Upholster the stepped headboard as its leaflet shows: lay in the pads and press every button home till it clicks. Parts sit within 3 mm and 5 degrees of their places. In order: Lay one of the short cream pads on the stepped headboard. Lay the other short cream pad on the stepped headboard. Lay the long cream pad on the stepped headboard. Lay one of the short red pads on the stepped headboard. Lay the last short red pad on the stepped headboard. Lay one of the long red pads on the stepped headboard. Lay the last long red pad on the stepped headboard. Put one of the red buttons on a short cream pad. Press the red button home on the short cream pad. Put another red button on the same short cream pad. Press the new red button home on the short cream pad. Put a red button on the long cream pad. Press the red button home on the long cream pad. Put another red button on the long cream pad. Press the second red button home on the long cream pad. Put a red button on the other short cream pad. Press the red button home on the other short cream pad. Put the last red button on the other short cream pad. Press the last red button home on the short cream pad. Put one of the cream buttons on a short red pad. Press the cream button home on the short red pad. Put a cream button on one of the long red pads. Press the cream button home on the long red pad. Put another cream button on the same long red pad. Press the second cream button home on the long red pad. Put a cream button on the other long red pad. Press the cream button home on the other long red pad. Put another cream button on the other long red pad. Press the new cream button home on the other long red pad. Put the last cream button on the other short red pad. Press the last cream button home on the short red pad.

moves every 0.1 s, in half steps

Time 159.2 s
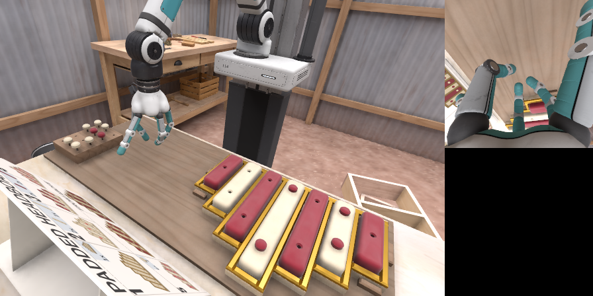C532 R452591399500600500599500484029t500478646i612464629m513519646r487518646l387463629e495450451

R397500535501490502500
R397498535501490502500
R398500537500488500500
R398500537500488500500
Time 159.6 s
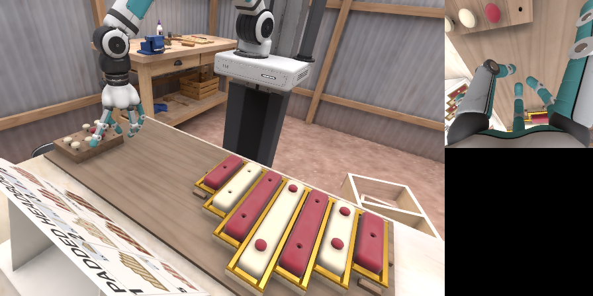C532 R429591407501600500600499493029t500478646i612464629m513519646r487518646l387463629e484455454

R398500534499490503500
R409502532499490503500
R421504529500492500500
R444508519500494500500
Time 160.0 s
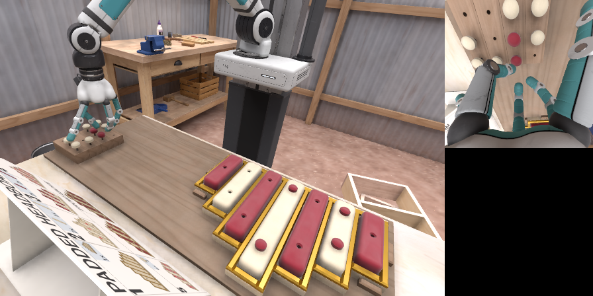C532 R410591413501600500600499500029t500478646i612464629m513518646r487518646l387463629e474462457

R465510513
R484506508
hold
hold
hold
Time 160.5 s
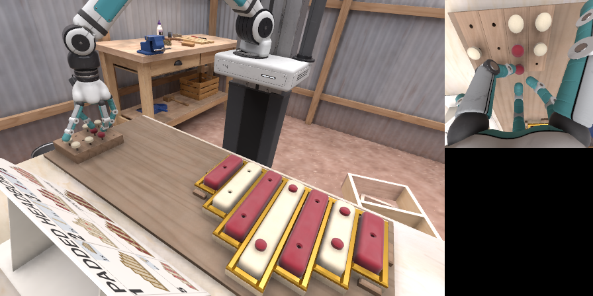C532 R407593414500600500600500500029t500478646i612464629m513519646r487518646l387463629e472464458

R500514500
R500528500
R499532503
R498524501
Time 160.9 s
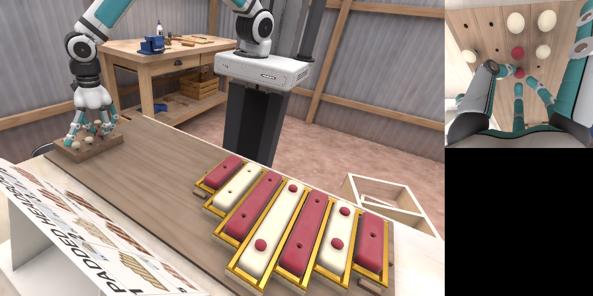C532 R407597414500600500600500500029t500478646i612464629m513519646r487518646l387463629e470467456

R499518503
R499510503
hold
hold
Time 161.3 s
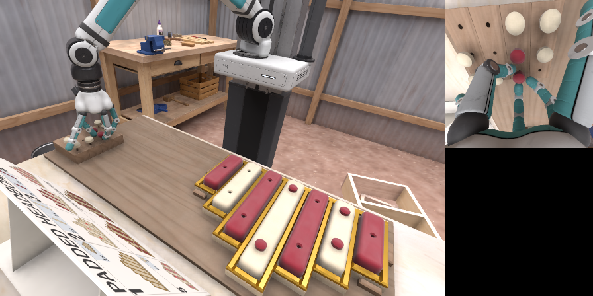C532 R407600414500600500600500500029t500478646i612464629m513518646r487518646l387463629e469469456

R498500501t500502500m500499500r501499500
Rt500505500m498496500r503497500
R499500503500498500500
Rt500501500m499500500r501500500
Rt500503498i499500501m498498498r502498498
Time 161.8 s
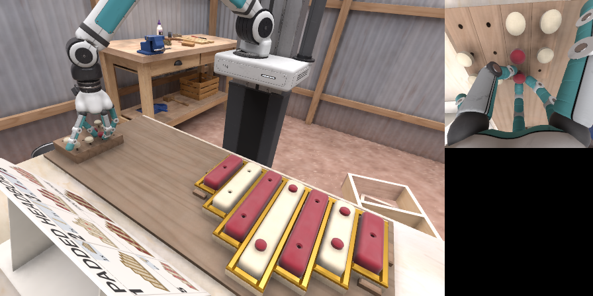C532 R407600414500600500600500501023t500481647i612464629m512516647r489516646l387463629e469469456

Rt500507496i495501504m496495497r503495497l503501503
Rt500509495i494502505m495493496r505493496l507502506
Ri494502505r504494497l507502506
Ri494502505l507502505
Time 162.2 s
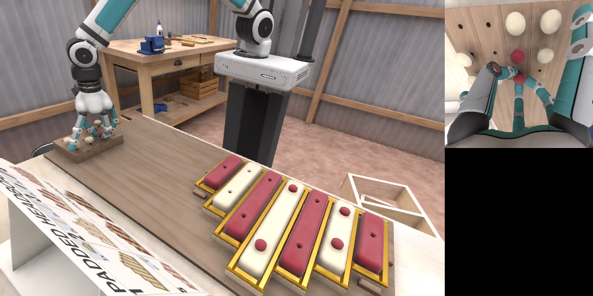C532 R407600414500600500600500501020t500483645i607465634m511515646r490514645l393465634e469469456

Ri494502505m496494497l506502505
Ri494502504l506502504
R500496500i494502504l506502504
R500478500i494502504
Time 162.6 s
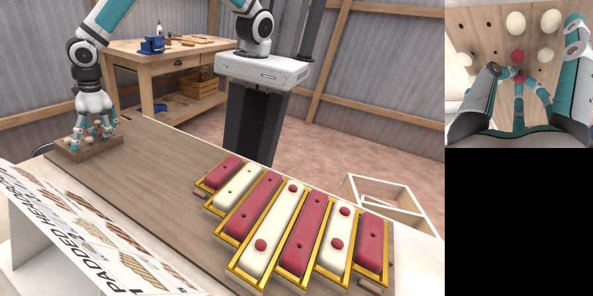C532 R408599414500600500600500501020t500483645i599468640m511515646r490515646l401468640e469468456

R499456503i493502504l505502503
R503440501i493502504l505502503
R511434495500502500500
R540444481500508500500i495502502l504501502
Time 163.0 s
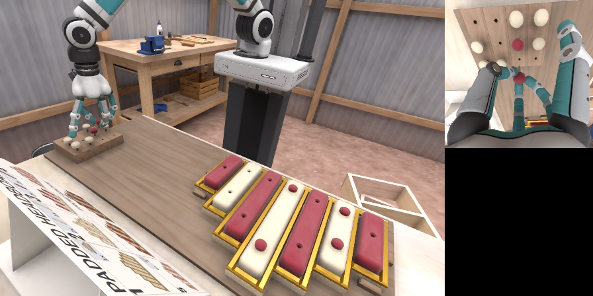C532 R410586413500600500600500500020t500483645i592470644m511515646r490515646l406470643e474461458

R570460465500512500500
R588480456500514500500
R593492453499514498500r504495497l502501501
R593498453501514497500
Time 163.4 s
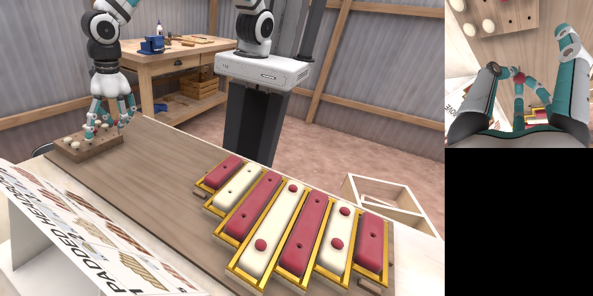C532 R430582402499600500599501489020t500483645i589471645m511515646r490515645l409470644e485454456

R593500453501516497500
R594500454500516500500
R594500454500514500500
R593498453499514498500
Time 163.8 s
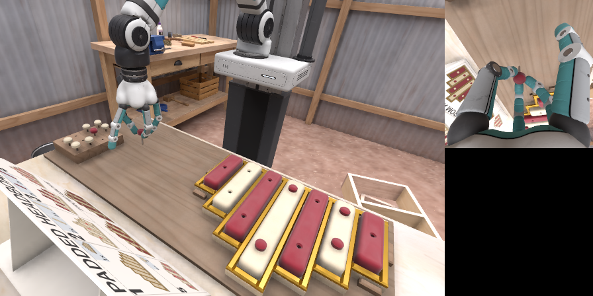C532 R448583393499600500598501479020t500483645i589471645m511515646r490515645l409471645e495450451

R593498453499514498500
R593498453499514498500
R594500454499514498500
R594500454499514498500t500507497l502500500
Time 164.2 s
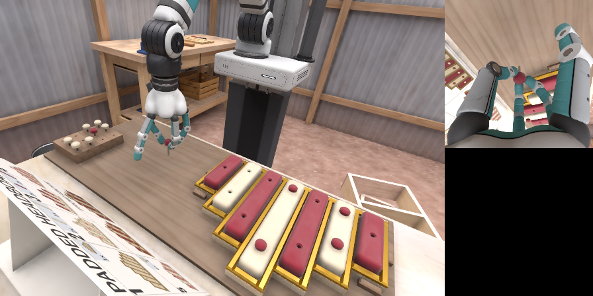C532 R472583381500600500594500467020t500483645i589471645m511515646r490515645l410471645e504449447

R593498453499514498500
R593498453499516498500
R593498453500516500500
R592498455500514500500
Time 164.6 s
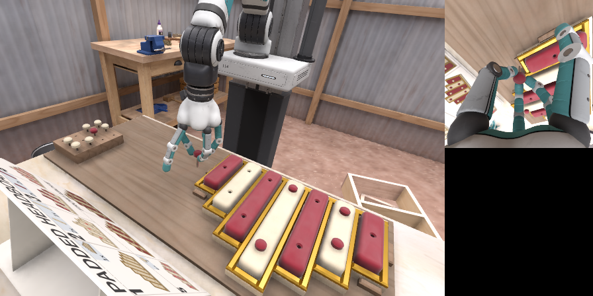C532 R494583370499600501590501456020t500483646i589471645m511515646r490515645l411471645e513450441

R592500455499514498500
R583502459499512498500
R570504465499510498500
R549508476499508498500
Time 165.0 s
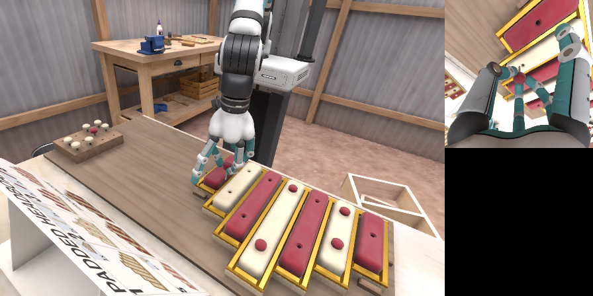C532 R511584361500600500585501448020t500483646i589471645m511515646r490515645l411471645e521453436

R529508486
R514504496499502498500
hold
hold
hold
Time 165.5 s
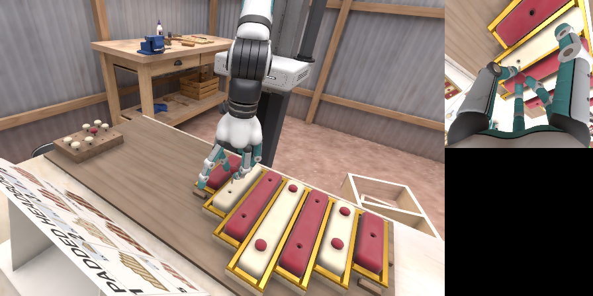C532 R514585359500600500584500446020t500483646i589471645m511515646r490515645l411471645e523454435

hold
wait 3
R497510502
R497522499
R497528499
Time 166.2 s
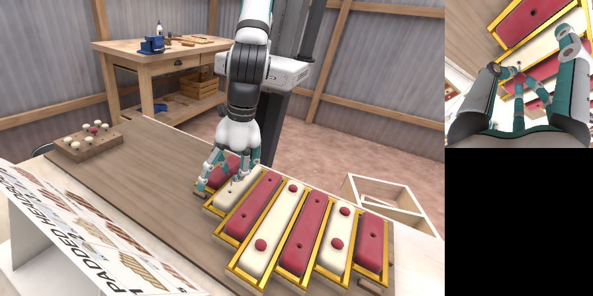C532 R513588359500600500584500446020t500483646i589471645m511515646r490515645l411471645e523456433

R498526501
R499526503
R499524503
R499524503
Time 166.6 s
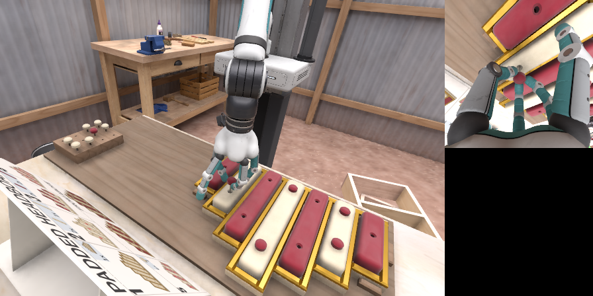C532 R513594359500600500584500446020t500483646i589471645m511515646r490515645l411471645e522459430

R499520503498500501500
R499518503
R499514503
R499510503
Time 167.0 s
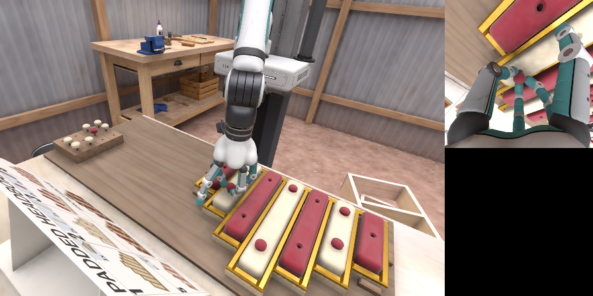C532 R513598359500600500584500446020t500483646i589471645m511515646r490515645l411471645e522461428

R499506503t500505497m497495497r503496497
Rt500502499m499498499r501499499
Rt500499500m500501500r500501500
Rm500501500r499501500
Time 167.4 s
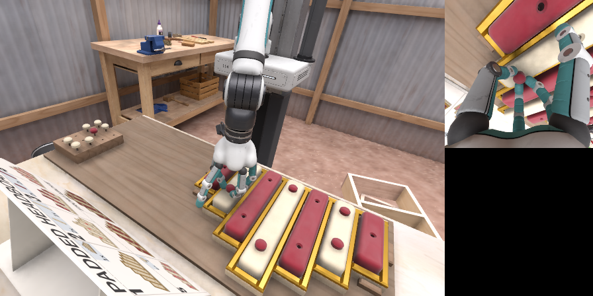C532 R513599359500600500584500446021t500482646i589471645m512516646r489515645l411471645e522462428

Rt500499500m500501500
Rm501501500r499501500
Rt500497500i503499499m502502500r498502500l497499499
hold
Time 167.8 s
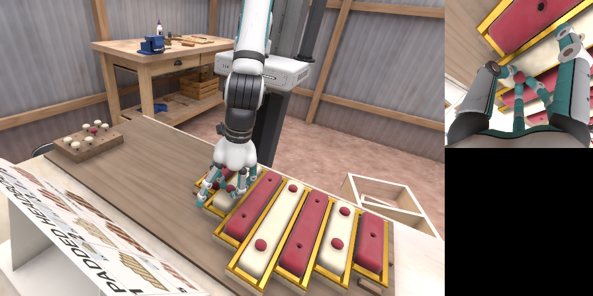C532 R513599359500600500584500446024t500481646i589471645m512517646r488516646l411471645e522462428

Rt500497500i510497495l490497495
Ri513496492r499501501l485495491
Ri513496492r499501501l485495490
R500488504i512496491l488496491
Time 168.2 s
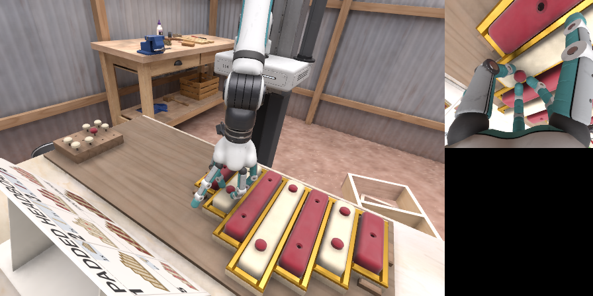C532 R513599359500600500584500446029t500478646i600468639m514518646r487518646l399467638e522462428

R502478506t500501500i510496491m499500500r501499500l491497492
R500478504t500504500m497497500r503496500
R499486503
Rt500504500m498497500r503496500
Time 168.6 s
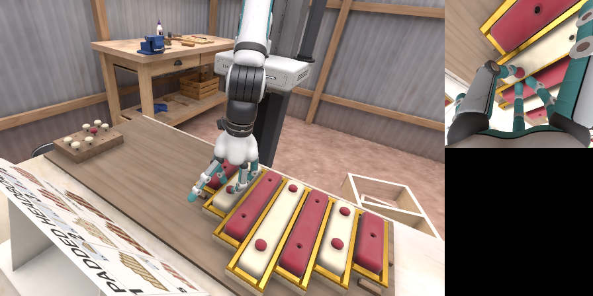C532 R513596359500600500584500446024t500481646i612463629m512517646r488516647l388463629e522459430

Rt500504500i501500500m498496500r503496500
R499502503t500504500m498496500
R499504503m497496500
R499508503t500503499i498501502m498498499r502497499l501500501
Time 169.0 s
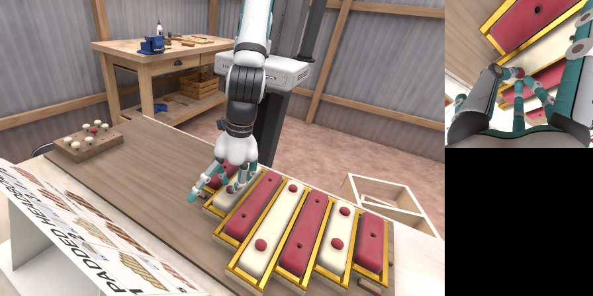C532 R514596359500600500584500446015t500485646i613463629m510513646r491512647l388463629e522460430

R498510501t500500501i500501500m499500500r501499500l499500500
R499510503t500501499m499499499r501499499l500500501
R499510503t500504498i497501502m498497498r502497498l503501503
R499514503i494501505l505502504
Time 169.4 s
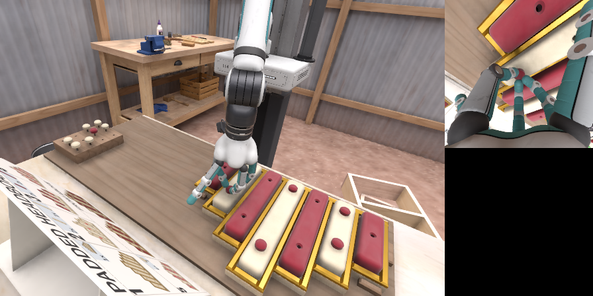C532 R513598359500600499584500446012t500486646i612464629m508511646r492511646l387463629e522461429

R499516503i494501505m497497499l504502504
Ri495501504l502501502
Ri494502504
hold
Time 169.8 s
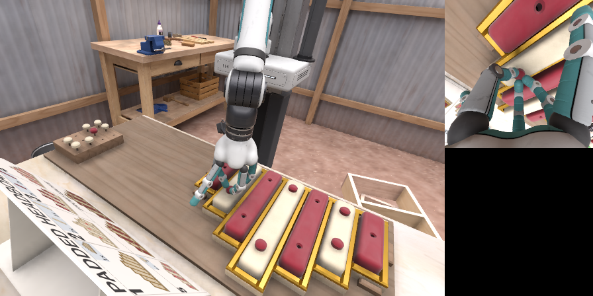C532 R514598359500600499584500446011t500486646i605466636m509511646r492510645l393466635e522461428

Ri496501503
R498510504
R496492505
R488474510502502499500t500503499m498498499
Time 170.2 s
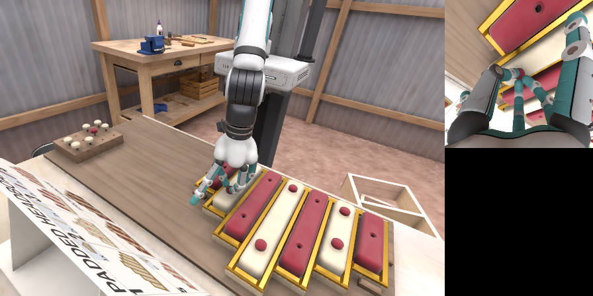C532 R513597359500600500584500446008t500489645i601467638m508511646r493509645l393466635e522461429

R458462524500506500500t500499500i501500500m500499499r501499499
R428460539500510500500t500495502i505499496m503503501r498504501l498499498
R412474549500512500500t500491502i508498494m504507501r495507502l496499496
R409490551500514500500t500491501i508498493m505507501r494508502
